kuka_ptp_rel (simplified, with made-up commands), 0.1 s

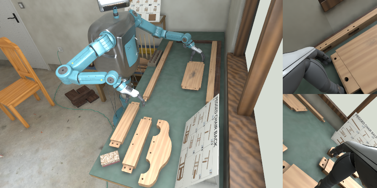R joints -62 57 54 135 57 -52 21, 305 -439 128, 0 0 -100, 100 0 0, 96, tips 15 -12 123, 21 106 124, 4 106 125. L joints 42 35 -36 73 43 -51 24, 606 289 17, 1 -21 -98, -100 -4 0, 79, tips 15 0 125, 21 -94 125, 4 -94 125. Torso joints 340. Base. Camera 705 -1158 896, -33 68 -65, 94 33 -13

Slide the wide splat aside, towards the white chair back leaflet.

R: PTP_REL {A1 0.00, A2 0.02, A3 -0.01, A4 -0.08, A5 0.06, A6 0.05, A7 -0.06}
L: PTP_REL {A1 -0.02, A2 -0.85, A3 -0.29, A4 0.69, A5 -1.50, A6 -0.58, A7 1.45}
L: GRIP(79.9)
